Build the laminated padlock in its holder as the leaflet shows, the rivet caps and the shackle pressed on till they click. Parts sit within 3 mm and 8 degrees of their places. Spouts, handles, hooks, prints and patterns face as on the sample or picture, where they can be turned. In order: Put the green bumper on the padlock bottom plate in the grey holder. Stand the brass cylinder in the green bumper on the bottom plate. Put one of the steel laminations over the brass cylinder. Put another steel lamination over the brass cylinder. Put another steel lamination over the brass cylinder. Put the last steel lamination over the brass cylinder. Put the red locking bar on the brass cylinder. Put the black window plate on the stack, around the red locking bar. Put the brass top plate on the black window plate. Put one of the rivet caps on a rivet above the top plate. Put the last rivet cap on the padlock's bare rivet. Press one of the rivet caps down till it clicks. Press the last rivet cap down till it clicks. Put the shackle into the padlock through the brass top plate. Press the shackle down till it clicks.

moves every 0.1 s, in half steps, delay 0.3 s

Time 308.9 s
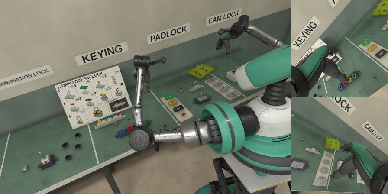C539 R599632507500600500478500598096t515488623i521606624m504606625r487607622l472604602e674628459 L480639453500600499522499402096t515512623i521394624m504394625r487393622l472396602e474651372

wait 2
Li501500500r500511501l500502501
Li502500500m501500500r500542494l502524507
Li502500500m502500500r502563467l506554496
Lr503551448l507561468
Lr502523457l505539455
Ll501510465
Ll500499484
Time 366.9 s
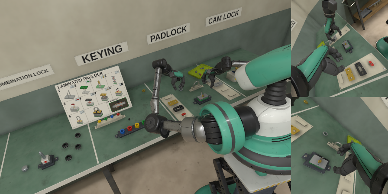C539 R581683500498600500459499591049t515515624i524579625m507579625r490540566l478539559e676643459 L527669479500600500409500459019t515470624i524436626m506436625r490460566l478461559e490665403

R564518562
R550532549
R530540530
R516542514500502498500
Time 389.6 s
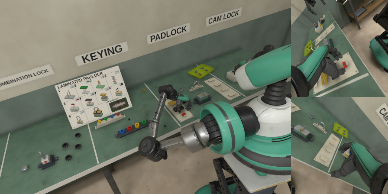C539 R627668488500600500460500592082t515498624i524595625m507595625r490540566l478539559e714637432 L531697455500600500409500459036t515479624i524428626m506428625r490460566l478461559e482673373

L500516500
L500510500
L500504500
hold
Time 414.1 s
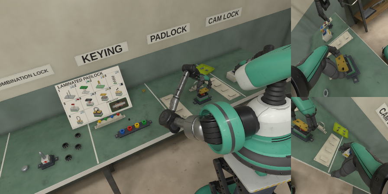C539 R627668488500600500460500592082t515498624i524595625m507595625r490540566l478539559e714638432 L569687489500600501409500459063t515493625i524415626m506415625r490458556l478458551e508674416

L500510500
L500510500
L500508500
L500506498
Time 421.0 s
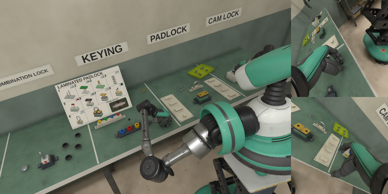C539 R627668488500600500460500592082t515498624i524595625m507595625r490540566l478539559e714638432 L500705436500600500409500459017t515469624i523437625m506437625r490460565l479461558e484673349

Lt500494500i500506500m500506500
Lt500499499i500506499m500501499
Lt500494498i500502499m500503498
Lt501489496i499503498m500504497r500499498l500499498
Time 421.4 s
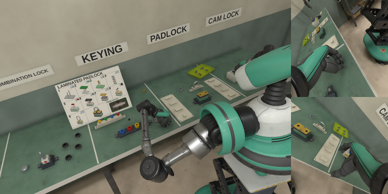C539 R627668488500600500460500592082t515498624i524595625m507595625r490540566l478539559e714638432 L500705436500600500409500459006t515464625i523441626m506444626r490460566l479461559e484673349

Lr500500497l501500497
Li499505498m500505498r500500497l501499497
Lr500500497l501499498
Lr500500497l500500498
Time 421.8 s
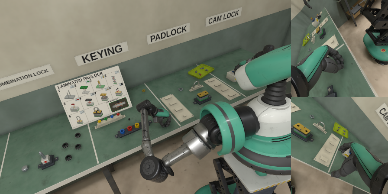C539 R627668488500600500460500592082t515498624i524595625m507595625r490540566l478539559e714638432 L500705436500600500409500459004t515463625i524443626m506445625r490460565l479461559e484673349

Lm499504498r500500497l500500498
Lr500500497l500500498
Lt501490497i498506498l500499498
L500490500r500499497l500499498
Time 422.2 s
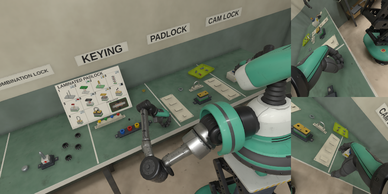C539 R627668488500600500460500592082t515498624i524595625m507595625r490540566l478539559e714638432 L500705436500600500409500459003t516462625i524442626m507446625r490460561l479460555e484673349

L500478498l500499498
L502456500
L504438503i499507498m500502500r499499499l500499499
L512424512
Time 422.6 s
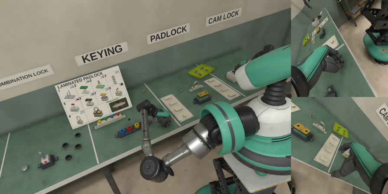C539 R627668488500600500460500592082t515498624i524595625m507595625r490540566l478539559e714638432 L500705436500600500409500459002t516461625i524442626m506447625r490460558l479459553e484673349

L529426522
L551444541r500498499
L567466556
L574484563e488484569
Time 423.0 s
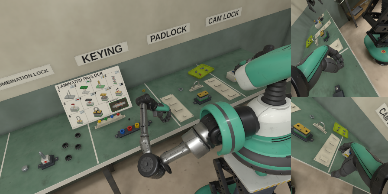C539 R627668488500600500460500592082t515498624i524595625m507595625r490540566l478539559e714638432 L501695437500600500409500459002t516461624i524442626m506447625r490459557l478458551e482669352

L578494565e508528584
L583500570
L587500573t500491497i498508497
L589498573
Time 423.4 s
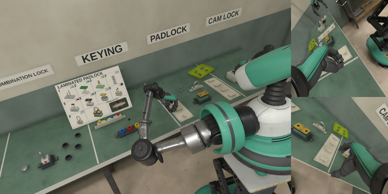C539 R627668488500600500460500592082t515498624i524595625m507595625r490540566l478539559e714638432 L512685446499600500409499459002t516461624i524442626m506447625r490457556l478458551e477661363

L587498571
L587500571
L587500573
L585500571
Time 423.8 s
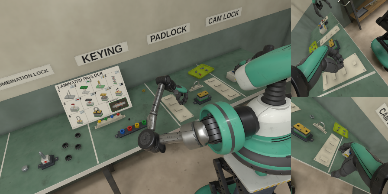C539 R627668488500600500460500592082t515498624i524595625m507595625r490540566l478539559e714638432 L531684462500600499409499459001t515461624i524442626m506447625r490457556l478458551e483670384

L583500568
L576500563
L569500556
L556500544
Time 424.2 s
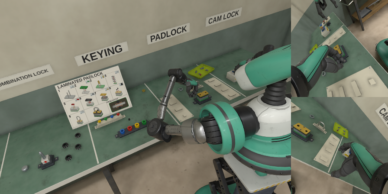C539 R627668488500600500460500592082t515498624i524595625m507595625r490540566l478539559e714638432 L549684477500600499409499459001t515461624i524442626m506447625r490457556l478458551e494673403

L544500534t502491497
L527502522
L514506512
L507506505
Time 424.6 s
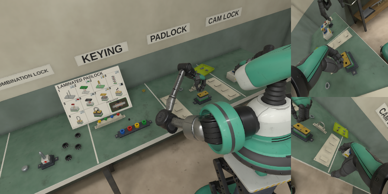C539 R627668488500600500460500592082t515498624i524595625m507595625r490540566l478539559e714638432 L563684488499600500409499459001t515461624i524442626m506447625r490457556l478458551e504671415

hold
hold
hold
hold
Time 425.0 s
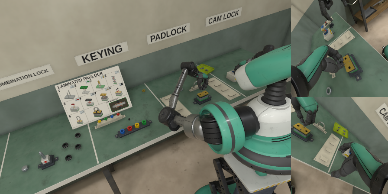C539 R627668488500600500460500592082t515498624i524595625m507595625r490540566l478539559e714638432 L567685491500600500409500459001t515461624i524442626m506447625r490457556l478458551e508671418

L496506499501500494500
L494512499503500492500
L496516499503500494500
L498514500
L500512500500500498500
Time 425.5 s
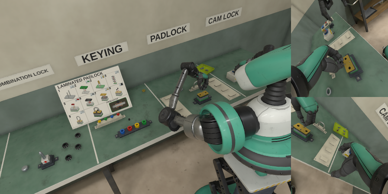C539 R627668488500600500460500592082t515498624i524595625m507595625r490540566l478539559e714638432 L567686492501600500409501459001t515461624i524442626m506447625r490457556l478458551e508672417

L500512500
L500510500
L500510500
hold
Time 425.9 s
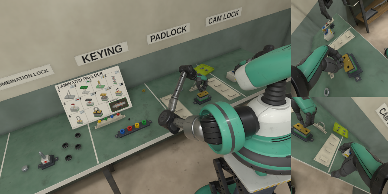C539 R627668488500600500460500592082t515498624i524595625m507595625r490540566l478539559e714638432 L566689492504600502409504459001t515461624i524442626m506447625r490457556l478458551e507674415

hold
hold
Lt501495499i499504499m501500500
Lt499500500i500501500m500499500
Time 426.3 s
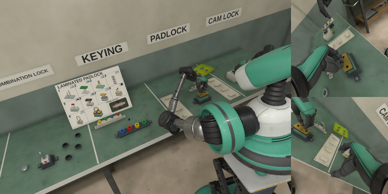C539 R627668488500600500460500592082t515498624i524595625m507595625r490540566l478539559e714638432 L566691492504600502409505459001t516461624i524442626m506448625r490457556l478458551e507675415

Lt500501500i500499500
Lt500501500i500499500m500498500
Lt500502499i500498499m500497500
Lt500503499i500497499m500496500
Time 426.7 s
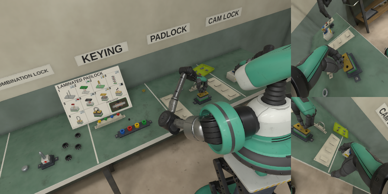C539 R627668488500600500460500592082t515498624i524595625m507595625r490540566l478539559e714638432 L566691492504600502409505459003t515462625i525441626m506447625r490457556l478458551e507675415

Lt500507499i499493499m500490500r500502504l501502502
Lt500506500i499496500m500491500r500501503l500501503
Li499500500m500494500r500502507l501502505
Lm500499500r500500504l500501504
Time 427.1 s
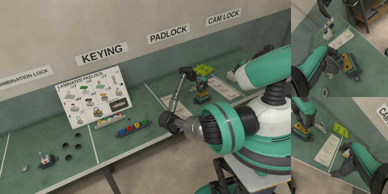C539 R627668488500600500460500592082t515498624i524595625m507595625r490540566l478539559e714638432 L566691492504600502409505459009t515465624i524438625m506444625r490457556l478458551e507675415

Li500502500r500500504
Lr500500502l500500502
Lr500500502
Lr500500502l500500502
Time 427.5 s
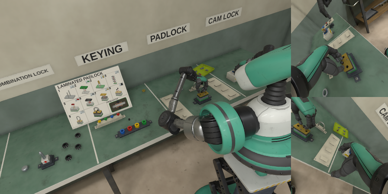C539 R627668488500600500460500592082t515498624i524595625m507595625r490540566l478539559e714638432 L566691492504600502409505459018t515470624i523436625m506436625r490459562l478460556e507675415

hold
L498494498r500501501
L498484498r500501501l501500501
L488472496t500502500i500498500m500498500
L471462492500498500500
L442466484500496500500
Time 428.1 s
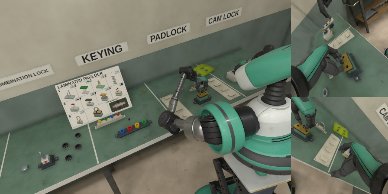C539 R627668488500600500460500592082t515498624i524595625m507595625r490540566l478539559e714638432 L566690491504600502409505459018t515470624i524437625m506437625r490459566l478460559e507675415

L417482476500494500500
L399496470498492502500
L393500469498490502500
L393500471498490500500
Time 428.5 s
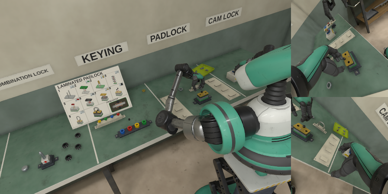C539 R627668488500600500460500592082t515498624i524595625m507595625r490540566l478539559e714638432 L558684489504600502410505457022t515472624i524435625m506435625r490460566l479460560e503672413

L393502471500490500500
L395502469500488502500
L395500469498488502500
L395500471498488502500
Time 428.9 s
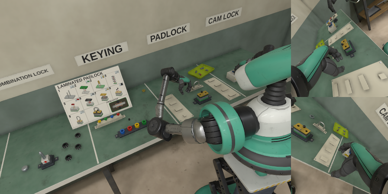C539 R627668488500600500460500592082t515498624i524595625m507595625r490540566l478539559e714638432 L536684483504600502413505451022t515472624i524435625m506435625r490460566l479460560e493672402

L393502471498490502500
L393502469498490502500e472474452
L395500469500488502500
L395500471500488502500
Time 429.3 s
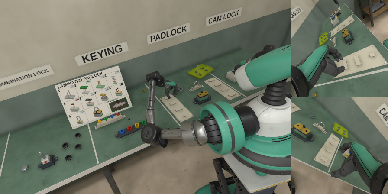C539 R627668488500600500460500592082t515498624i524595625m507595625r490540566l478539559e714638432 L513684477503600502418504443022t515472624i524435625m506435625r490460566l479460560e485669391

L393502471498488502500
L393500471498488502500
L395500471500488502500
L395500469500490502500
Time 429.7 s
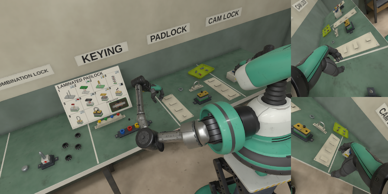C539 R627668488500600500460500592082t515498624i524595625m507595625r490540566l478539559e714637432 L493684471502600502422503438022t515472624i524435625m506435625r490460566l479460560e480665381

L395500469500488502500
L397502471498488502500
L399504472498488502500
L411516475500488502500
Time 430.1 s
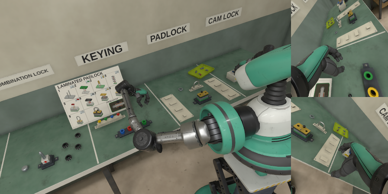C539 R627668488500600500460500592082t515498624i524595625m507595625r490540566l478539559e714637432 L471684465502600501427502431022t515472624i524435625m506435625r490460566l479460560e478661376

L430532482500488502500
L453544487498490502500
L477546495498490502500
L492540499500492502500
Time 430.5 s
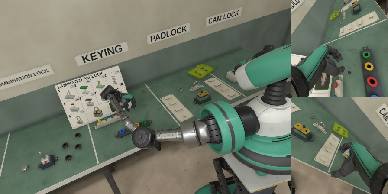C539 R627668488500600500460500592082t515498624i524595625m507595625r490540566l478539559e714637432 L450686459502600501434502425022t515472624i524435625m506435625r490460566l479460560e477658378

L498528500500492502500
L500514500500494502500
hold
hold
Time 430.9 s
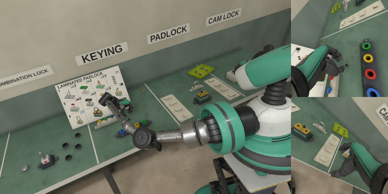C539 R627668488500600500460500592082t515498624i524595625m507595625r490540566l478539559e714637432 L443696458501600500440501420022t515472624i524435625m506435625r490460566l479460560e477659378

hold
L500506498t500498500
L500514498t500494499i500503499m500502499r500500498l500500499
L500524498t500499500i500501500m501500500r499500500l500501500
L500530498t500496499i500502500m500502500r500500499l500500499
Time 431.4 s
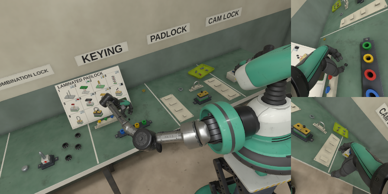C539 R627668488500600500460500592082t515498624i524595625m507595625r490540566l478539559e714637432 L443697458500600500441500419022t515472624i524435625m506435625r490460566l479460560e477660377

L500530498t501494498i500503499m500503499r500500497l500500497
L500524498t500501500i500499500m500499500r500500501l501500500
L500516498i500499501m500499501l500500501
L500510500t499505502i500498501r500500502
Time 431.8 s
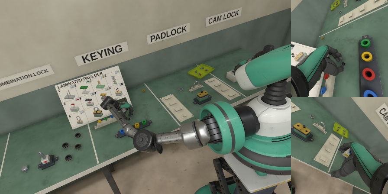C539 R627668488500600500460500592082t515498624i524595625m507595625r490540566l478539559e714637432 L443702457500600500441500419016t515468623i524437625m506436625r490460565l479461559e478661376

Ll500500501
hold
Lt500498500i500503500m500503500
Lt500495500i500505500m500505500
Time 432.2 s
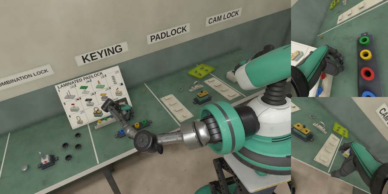C539 R627668488500600500460500592082t515498624i524595625m507595625r490540566l478539559e714637432 L443705457500600500441500419018t515469624i524436626m506436625r490460566l478461559e478663376

Li500505500m500505500
Lt500495500i500505500m500505500
Lt500495500i500505500m500505500
Lt500495500i500505500m500505500
Lt500499500i500506500m500506500
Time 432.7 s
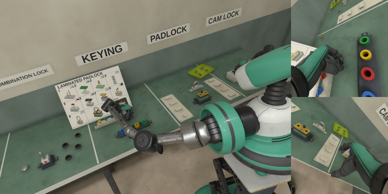C539 R627668488500600500460500592082t515498624i524595625m507595625r490540566l478539559e714637432 L443705457500600500441500419011t515467625i524440625m506440625r490460566l479461560e478663376

Lt500495498i500502499m500502499
Lt501490497i499503498m500503498r500500498l500500498
Lt501487496m500503497r500500497l501500497
Li499503498r500500497
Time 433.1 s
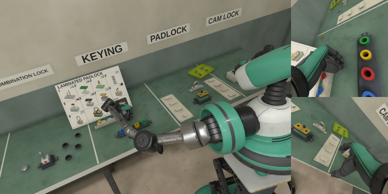C539 R627668488500600500460500592082t515498624i524595625m507595625r490540566l478539559e714637432 L443705457500600500441500419005t515465625i524445626m506445626r490460566l479461560e478663376

Li499505499m499505498r500500497l501499497
Lt501490497i498506498r500500497
Lr500500497l500500498
Lr500500497l500500498
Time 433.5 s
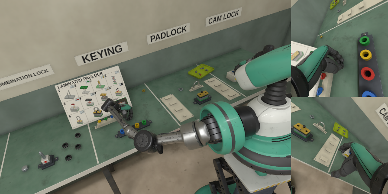C539 R627668488500600500460500592082t515498624i524595625m507595625r490540566l478539559e714637432 L443705457500600500441500419003t515463624i524444625m507445625r490460564l479461557e478663376

L500498500
L500490500i499505498r500499497l500499498e495492495
L500478500
L500458500
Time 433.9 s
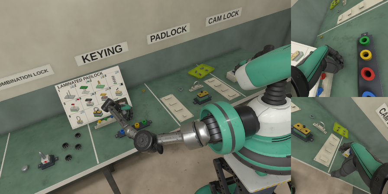C539 R627668488500600500460500592082t515498624i524595625m507595625r490540566l478539559e714637432 L443705457500600500441500419003t515463624i523445625m506445626r490460560l479460554e478663376

L504438501r500499499l500499499
L516426502
L534424505
L559440512500504500500r499499499
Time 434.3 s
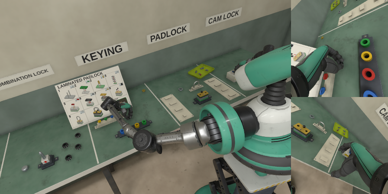C539 R627668488500600500460500592082t515498624i524595625m507595625r490540566l478539559e714638432 L443701457500600500441500419003t515463624i524445625m506445626r490459557l478459552e477661375

L584462518500506500500
L600482522500508498500
L604492525500510498500
L606500525500512498500e502506498
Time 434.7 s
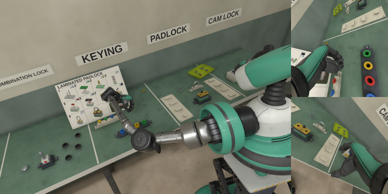C539 R627668488500600500460500592082t515498624i524595625m507595625r490540566l478539559e714638432 L450686459500600500441500420003t515463624i524445625m506445626r490458557l478458551e476657373

L606502525500512498500e505512505
L604500523500512500500e506516513
L604500523500512500500
L604498525500512498500
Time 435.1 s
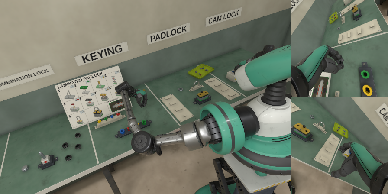C539 R627668488500600500460500592082t515498624i524595625m507595625r490540566l478539559e714638432 L472684464500600500435500424003t515463624i524445625m506445626r490458556l478458551e476659371

L606498525500512498500
L606498525502512498500
L604498523502512500500t500490497m500505497r500499499l500500499
L604500523500512500500
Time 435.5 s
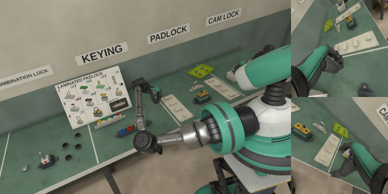C539 R627668488500600500460500592082t515498624i524595625m507595625r490540566l478539559e714638432 L491684468499600500429499429003t515463624i524445625m506445626r490458556l478458551e478663376

L606500525500512498500
L606500525500512498500
L604498523500512500500
L604498523500512500500
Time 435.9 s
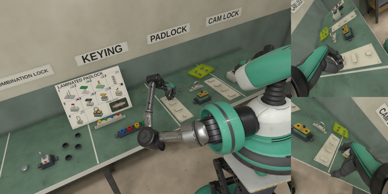C539 R627668488500600500460500592082t515498624i524595625m507595625r490540566l478539559e714638432 L516684473499600500423499436003t515463624i524445625m506445625r490457556l478458551e482668385

L604498525502512500500
L602500524502512498500
L598500522500512498500
L588500519500512500500
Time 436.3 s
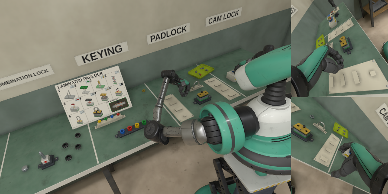C539 R627668488500600500460500592082t515498624i524595625m507595625r490540566l478539559e714638432 L535684478500600499418499443003t515463624i524445625m506445625r490457555l478458551e490671398

L576498517502512500500
L561498515502510498500
L547498511500510498500
L527504506500508500500
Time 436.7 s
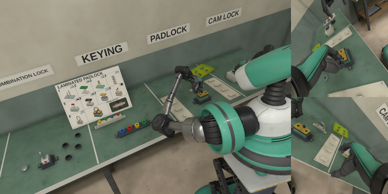C539 R627668488500600500460500592082t515498624i524595625m507595625r490540566l478539559e714638432 L559684483500600499413499451003t515463624i524445625m506445625r490457555l478458551e499673410

L514506502500506500500
L506504501
hold
L500500500
